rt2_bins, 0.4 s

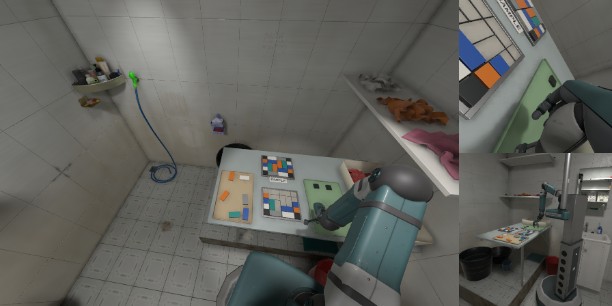R 523 -55 915, 5 -29 -96, 96 27 -3, 28, tips 15 17 125, 15 76 125, 6 43 74. Base. Camera 8 212 1790, 58 34 -74, 50 -86 0

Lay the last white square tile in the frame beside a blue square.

0 127 81 118 107 114 126 181 128 128 128 128 128 128 128 128 128 128 128 128
